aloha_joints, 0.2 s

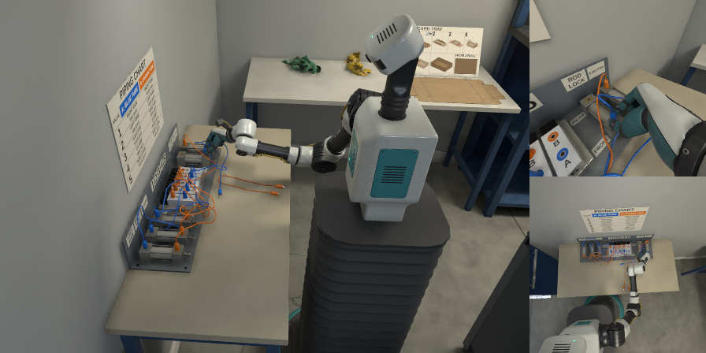R joints 12 26 91 -4 -55 86, 562 -447 934, 59 18 -79, 39 -92 8, 2, tips 15 33 124, 16 56 126, 7 45 63, -10 43 56, -22 41 51. Torso joints 399. Base. Camera 283 906 1864, 2 -79 -61, -100 -4 2
[0.203, 0.449, 1.588, -0.077, -0.961, 1.494, 0.02, 0.015, 0.033, 0.124, 0.016, 0.056, 0.126, 0.007, 0.045, 0.063, -0.010, 0.043, 0.056, -0.022, 0.041, 0.051, 0.399, 0.000, 0.000, 0.000]

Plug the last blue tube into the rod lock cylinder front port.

[0.207, 0.450, 1.594, -0.072, -0.976, 1.489, 0.00, 0.018, 0.058, 0.115, 0.021, 0.032, 0.115, 0.007, 0.045, 0.063, -0.010, 0.043, 0.056, -0.021, 0.041, 0.051, 0.399, 0.000, 0.000, 0.000]
